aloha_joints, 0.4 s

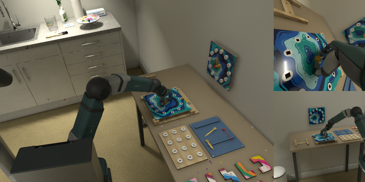R joints 55 24 97 20 -7, 435 -512 18, -5 -4 -100, 65 -76 0, 17, tips 16 24 107, 17 70 107, 6 43 74. Torso joints 423. Base. Camera -504 -276 872, 79 -5 -61, -13 -99 -9
[0.954, 0.427, 1.690, 0.355, -0.114, 0.18, 0.016, 0.024, 0.107, 0.017, 0.070, 0.107, 0.006, 0.043, 0.074, 0.423, 0.000, 0.000, 0.000]

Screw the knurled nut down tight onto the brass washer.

[0.952, 0.427, 1.691, 0.352, -0.120, 0.14, 0.018, 0.029, 0.107, 0.018, 0.065, 0.108, 0.006, 0.043, 0.074, 0.423, 0.000, 0.000, 0.000]
